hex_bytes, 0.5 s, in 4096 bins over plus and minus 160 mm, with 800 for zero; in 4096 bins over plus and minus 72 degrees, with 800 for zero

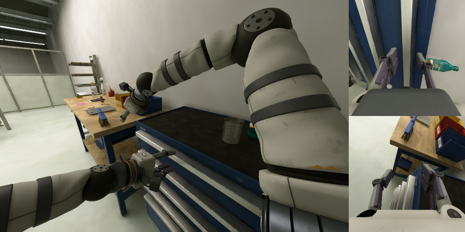R -200 172 495, -53 62 59, 52 -32 80, 70. L -19 302 348, 64 35 69, 23 -94 26, 47. Camera 413, 0 34 94, 100 0 0

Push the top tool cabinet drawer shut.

8008018008008008006A38007F9492800800805564
